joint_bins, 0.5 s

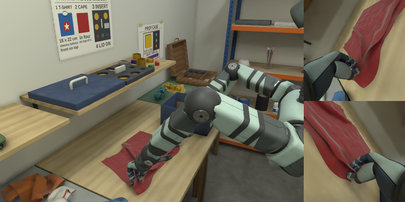R joints 107 20 49 99 41 26 -19, 557 -104 12, 1 1 -100, 100 6 1, 15, tips 13 26 104, 18 53 105, 3 55 105, -11 52 102. L joints 126 23 6 98 -5 2 -41, 567 237 44, -1 0 -100, -93 38 1, 0, tips 14 -37 102, 18 -49 104, 3 -49 104, -11 -45 102. Torso joints 689. Base. Camera 161 860 693, 45 -81 -39, -88 -48 0

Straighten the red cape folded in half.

128 128 128 128 127 128 128 0 129 135 125 127 123 127 128 125 127 128 127 128 128 128 128 128 128 128 128 0 128 128 128 128 128 128 128 128 128 128 128 128 128 128 128 128
